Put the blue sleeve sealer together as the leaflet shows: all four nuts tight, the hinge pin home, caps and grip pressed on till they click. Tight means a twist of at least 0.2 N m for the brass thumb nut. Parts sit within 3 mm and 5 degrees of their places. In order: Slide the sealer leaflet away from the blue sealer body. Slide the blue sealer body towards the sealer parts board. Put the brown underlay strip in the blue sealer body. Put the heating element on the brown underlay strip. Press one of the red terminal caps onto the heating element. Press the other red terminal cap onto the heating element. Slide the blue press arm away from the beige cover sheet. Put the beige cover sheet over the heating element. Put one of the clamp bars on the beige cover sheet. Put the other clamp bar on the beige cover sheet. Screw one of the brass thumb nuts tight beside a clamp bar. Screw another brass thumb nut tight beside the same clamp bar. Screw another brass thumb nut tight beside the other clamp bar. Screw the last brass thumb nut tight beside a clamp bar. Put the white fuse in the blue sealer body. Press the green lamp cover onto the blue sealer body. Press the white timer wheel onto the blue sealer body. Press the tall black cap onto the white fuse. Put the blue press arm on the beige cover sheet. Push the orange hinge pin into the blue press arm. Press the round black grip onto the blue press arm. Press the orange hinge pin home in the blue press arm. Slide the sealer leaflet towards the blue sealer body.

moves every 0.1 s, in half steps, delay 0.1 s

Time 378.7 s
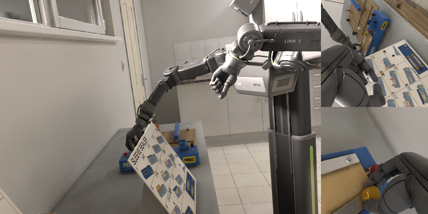C511 R455613604500600500409500459015t508525604i520550604m506555605r491536547l482535543e515536670 L540542480447582478508479403000t515469591i516452592m506463562r492466556l482467550e636509461

R497494506500532500500
R497494506500532500500
R496494504500522500500t510530486
Ri496488495
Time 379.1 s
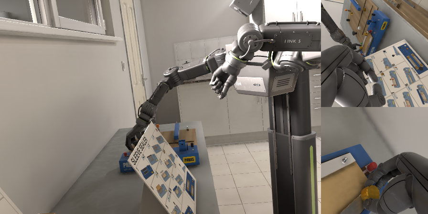C511 R455613604500600500404500473015t509525604i521550605m505555605r491536547l482535543e515537669 L540542480447582478508479403000t515469591i516452592m506463562r492466556l482467550e636509461

hold
hold
R502500502500500500500
Rt512530486m500486494
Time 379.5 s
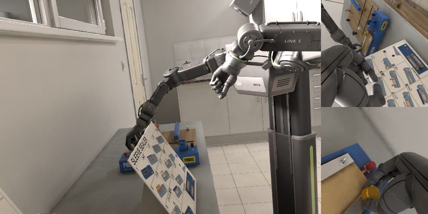C511 R455613604500600500403500477015t509525604i520551605m505555605r491536547l482535543e515538668 L540542480447582478508479403000t515469591i516452592m506463562r492466556l482467550e636509461

hold
R500498502
Rt508520493i498492497m500490496
R498494504500504500500t502505499i499498499m500497499
R497494506t500499500i500501500m500501500
Rt500499500i500501500m500501500
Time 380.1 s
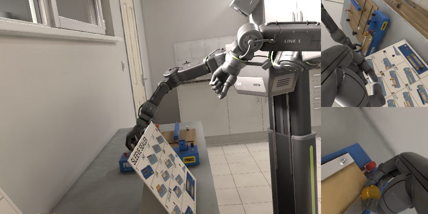C511 R455613604500600500403500477016t509525604i521551605m505555605r491536547l482535543e515538668 L540542480447582478508479403000t515469591i516452592m506463562r492466556l482467550e636509461

R498494504t500499500i500502500m500502500
Rt500499499i500502500m500503500
Rt501494499i500506500m500507500r500500501l500500501
Rt503493499i499508500r500497503l501498503
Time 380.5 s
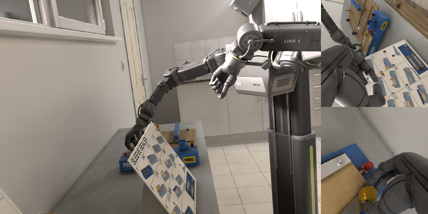C511 R455612604500600500402500478022t509521604i521555605m505557605r491536547l482535543e515537669 L540542481447582478508479403000t515469591i516452592m506463562r492466556l482467550e636509461

Rt504494500i499506500m500503500r500499504l500498504
Rt503498500m501500500r500499503l500499502
Rt501501501r500500505l501498503
Rl501500504
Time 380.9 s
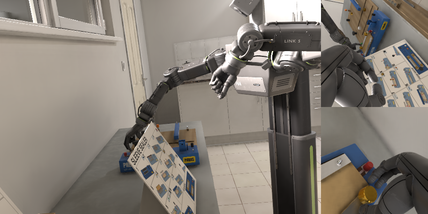C511 R455612604500600500402500478034t512515604i520562605m505562605r491535551l482533546e515537669 L540542480447582478508479403000t515469591i516452592m506463562r492466556l482467550e636509461

R502496502r500500504
R502488502
R502478502r500500501l500500501
R502468502
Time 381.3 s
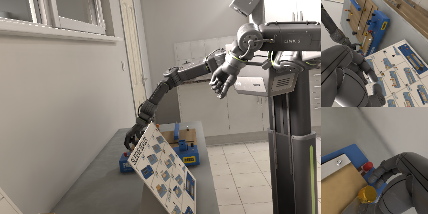C511 R455611604500600500402500478033t512516605i520562605m506562605r491534555l482533550e515537669 L540542480447582478508479403000t515469591i516452592m506463562r492466556l482467550e636509461

R502466502
R502474500
hold
hold
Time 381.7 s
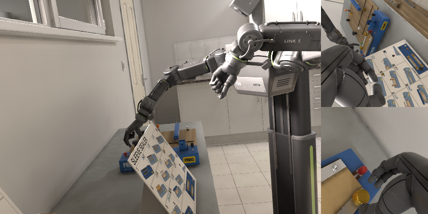C511 R455606604500600499402500478033t512516605i520562605m506562605r491534555l482533550e515535670 L540542481447582478508479403000t515469591i516452592m506463562r492466556l482467550e636509461

hold
R502502502500494502500t500502500
R502504502500486502500t501506499i500498500m500498500r500500499l500500499
R502508502500476500500t500501500i500499500m500499500r500499500l501500500
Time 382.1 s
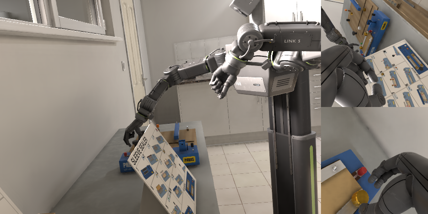C511 R455606604500600500403500476032t512517605i520562605m506562605r491534555l482533550e515535670 L540542480447582478508479403000t515469591i516452592m506463562r492466556l482467550e636509461

R500512502500468500500l501500500
R500514502500466500500r500500501l500500501
R500518500500468500500t500499500
R502520500500478500500
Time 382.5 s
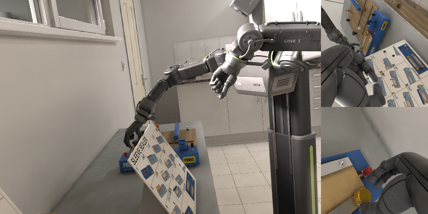C511 R455608604500600500409500459030t512518605i520560605m506561605r492534556l482533550e516535671 L540542481447582478508479403000t515469591i516452592m506463562r492466556l482467550e636509461

R502522500500488500500
R502516502l500500499
hold
hold
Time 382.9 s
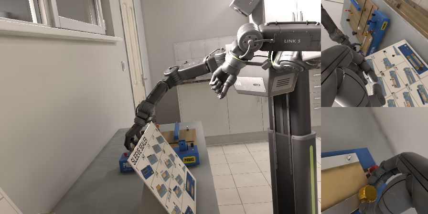C511 R455612604500600500412500452030t512518604i520560605m506561605r492534556l482533550e516536671 L540542480447582478508479403000t515469591i516452592m506463562r492466556l482467550e636509461

Rt500503500i500498500m500498500
Rt500505500i500496500m500496500
Rm500496500
Rt500505500i500496500m500496500
Rt500499500i500496500m500496500
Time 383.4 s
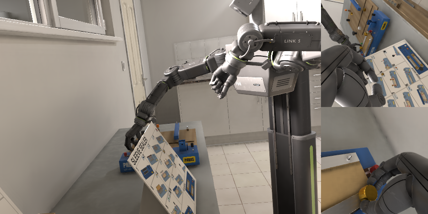C511 R455612604500600500412500452023t513521605i520557605m506557605r492534556l482533550e516536671 L540542480447582478508479403000t515469591i516452592m506463562r492466556l482467550e636509461

Rt500499500i500496500m500496500
Rt500501499i500499500m499500500
Rt501509498i499498499m500498499r500500499
Rt501512497i499497499m500497498r500500497l501500498
Rt501509498m500497499
Rt500509498
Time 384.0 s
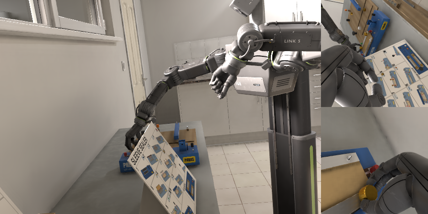C511 R455612604500600500412500453019t513523604i520555605m505554605r492534555l482533549e516536671 L540542480447582478508479403000t515469591i516452592m506463562r492466556l482467550e636509461

Rt500510498i500495499m500496499r500500498l501500498
Rt501512497i499494498m500495498r500500498
Rr500500498l500500498
Rt501514496i499494498m500494498r500500498l500500498
Rr500500498
Rr500500498l500501498
Rt501515496r500500498
Rt501518495i499492498m499493497r500501498
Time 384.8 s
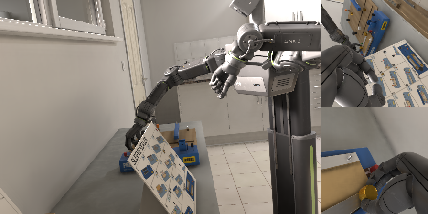C511 R455612604500600500412500453018t513523604i520554605m506554605r492534549l482534544e516536671 L540542481447582478508479403000t515469591i516452592m506463562r492466556l482467550e636509461

Rt503527490i498488496m499488495l500501499
R502498500500502500500t503529488i498486495m499487494
R502498500500508500500t504532485i498484494m499485493r500501499
R500498500500514500500t504535482i497483493m500484492
R500498500500522500500m500484492
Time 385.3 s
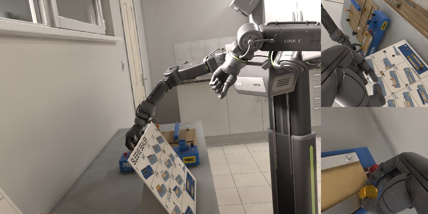C511 R455612604500600500411500455015t513525604i521553605m504552604r492535548l482535543e516536671 L540542481447582478508479403000t515469591i516452592m506463562r492466556l482467550e636509461

R500496500500530500500r500501499
R502496500500534500500i497482493m499485492e495504489
R500498502500536500500
R500498502500534502500
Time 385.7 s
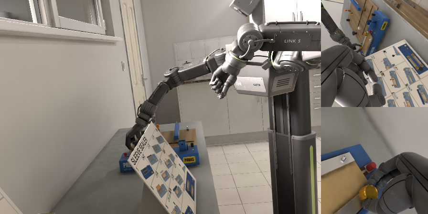C511 R455612604500600500404500471016t510525604i520553605m505552605r492536547l482535543e516538670 L540542480447582478508479403000t515469591i516452592m506463562r492466556l482467550e636509461

R500498502500534500500
R500498502500536500500t509535482i496484493
R500496504500536500500
R500496502500536500500t512534482
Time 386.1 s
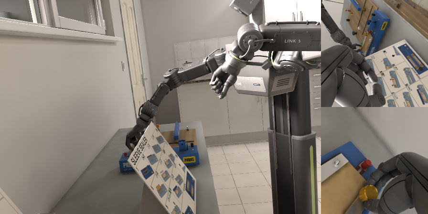C511 R455612604500600500400500491014t507525604i520553605m506552604r492536547l482535543e515539668 L540542480447582478508479403000t515469591i516452592m506463562r492466556l482467550e636509461

R500496502500536500500
R500496502500536500500
R502496502500534500500
R502496502500528500500t515534482e490500479
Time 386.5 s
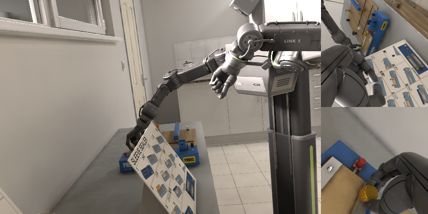C511 R455612604500600499401500511014t505526603i519552604m506552604r492536547l482535543e514541665 L540542480447582478508479403000t515469591i516452592m506463562r492466556l482467550e636509461

R502496502502522500500
R502496502502516500500t517534482i498483493m498484491
R500496502500514500500
R500496502500512500500
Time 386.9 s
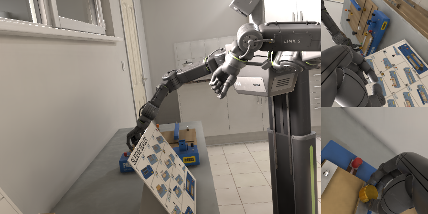C511 R455612605500600500403500524012t506527603i519553604m502549603r492536547l482535543e513541662 L540542480447582478508479403000t515469591i516452592m506463562r492466556l482467550e636509461

R500496500500512500500t517534481i497481492m503494497
Rm503497499
hold
hold
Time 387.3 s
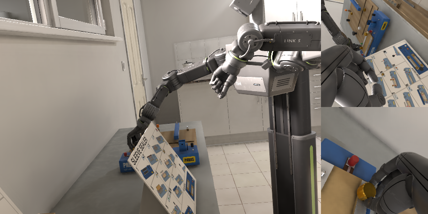C511 R455613606500600500404500529009t510528603i516554605m503545601r492536547l482535543e512541661 L540542481447582478508479403000t515469591i516452592m506463562r492466556l482467550e636509461

Rt512532483i501479491m501497499
hold
Rt509524489i502482493m500498499
R495494491498494500500t503509497i502493498m500500499
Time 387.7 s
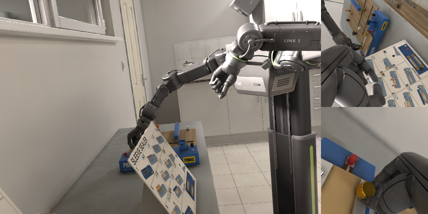C511 R455613606500600500404500529008t511528603i513553604m504544601r492536547l482535543e512541661 L540542481447582478508479403000t515469591i516452592m506463562r492466556l482467550e635509461

R495496489498480500500t500499500i501501501m500501500
R497496488500444500500i500502500m500502500
R499496490500408500500t501500499i500503500m500502500
R503496492500382500500t501500499i500503500m500503500e518470550
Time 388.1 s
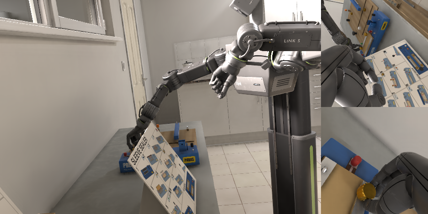C511 R455613605500600500401500511015t510524604i514556605m504547602r492536547l482535543e513541663 L540542481447582478508479403000t515469591i516452592m506463562r492466556l482467550e635509461

R505496493498380500500t501497500i501505500m500506501r500499501l500500501
R505496493498412500500t501496501i503506501m500511503r500498503l500499503
R503494492i503506500m502513504r500499505
Rt501498501i503502500m502512503r500499504l500499505
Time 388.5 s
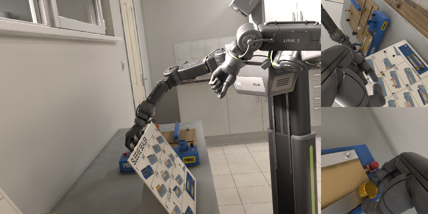C511 R455613604500600500412501452024t511521604i516562605m503554603r492534549l482534545e515536670 L540542481447582478508479403000t515469591i516452592m506463562r492466556l482467550e636509461

Rt501503501i503497500m502506502r500500506l501499505
Rt501506500i502491500m501501500
R502500504i502490500m500499500
Rt501504499i501500500m500496499
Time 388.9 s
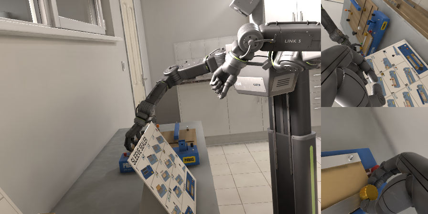C511 R455612604500600500414500449024t512523605i519558605m506562605r492534555l482533550e515535670 L541542480447582478508479403000t515469591i516452592m506463562r492466556l482467550e636509461

Rt501509498i500500499m500494499r500500498l500500498
Rt501514496i499497498m500492498
Rt501515495
Rt501515495i499495499m499495498r500500498l501500498
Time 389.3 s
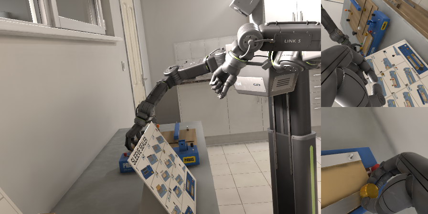C511 R455612604500600500414500449018t513526604i520557605m506557605r492534554l482533549e516536670 L540542480447582478508479403000t515469591i516452592m506463562r492466556l482467550e636509461

Rt501515495r500500498
Rt501516495i499493499m500493498r500500498l501500498
Rr499500498l500500498
Rr499500498l500500498
Rt501520493i499492498m499492497r500500498l500500498
Rt503529486i498487496m499487495r500501498
R500498500500502500500t503530485i498487495m499487494r500501498l500501499
R500498500500508500500t503532484i498485495m500485494l500501499
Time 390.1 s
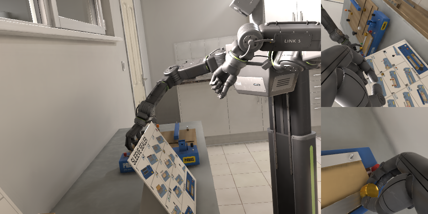C511 R455612604500600500414500449016t514527604i520556605m505556605r492534549l483533545e516536670 L540542480447582478508479403000t515469591i516452592m506463562r492466556l482467550e636509461

R500498500500514502500r500501498
R498498502498522502500l500501499
R498498502500526502500
R498498502500532500500
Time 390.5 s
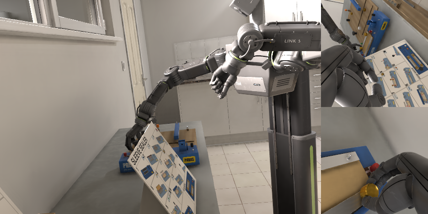C511 R455612604500600500410500457016t513527604i520555605m506556605r492535547l482534543e516536670 L541542480447582478508479403000t515469591i516452592m506463562r492466556l482467550e636509461

R498498502500534500500
R498498502500536500500
R498498504500534500500
R498498504500524500500
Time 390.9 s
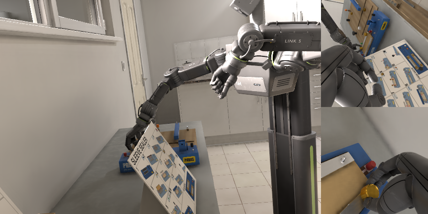C511 R455612603500600500403500475016t509527604i520554605m507556605r492535547l482534543e515538669 L541542480447582478508479403000t515469591i516452592m506463562r492466556l482467550e636509461

Rt510532484i498489496m498484493r499501500
hold
hold
hold
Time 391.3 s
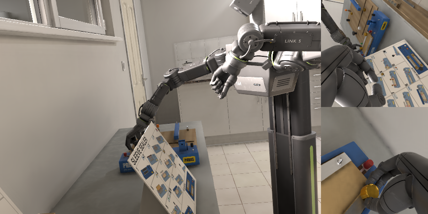C511 R455612604500600500402500482015t509527604i521554605m505556605r491536547l482535543e515539668 L541542480447582478508479403000t515469591i516452592m506463562r492466556l482467550e636509461

R498498504500510500500t511532484i497488496
R498498502500518500500
R498498502500526500500
R498498502500528500500e490502481
